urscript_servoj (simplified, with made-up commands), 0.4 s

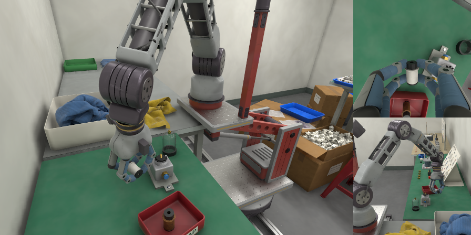R joints -43 41 93 -11 56 -154, 732 360 73, -1 -23 -97, -91 -40 10, 14, tips 19 -15 145, 18 15 145, -18 15 144, -18 -16 144. Torso joints 372. Camera 798 779 433, -36 -81 -45, -92 40 1
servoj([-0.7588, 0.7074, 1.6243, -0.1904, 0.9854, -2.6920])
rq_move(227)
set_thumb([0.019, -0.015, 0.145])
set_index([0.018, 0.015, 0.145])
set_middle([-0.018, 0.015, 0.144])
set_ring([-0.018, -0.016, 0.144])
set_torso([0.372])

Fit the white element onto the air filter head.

servoj([-0.9345, 0.8160, 1.4946, -0.5033, 1.4071, -2.5129])
rq_move(255)
set_thumb([0.019, 0.011, 0.131])
set_index([0.018, -0.022, 0.123])
set_middle([-0.018, -0.021, 0.123])
set_ring([-0.018, 0.019, 0.124])
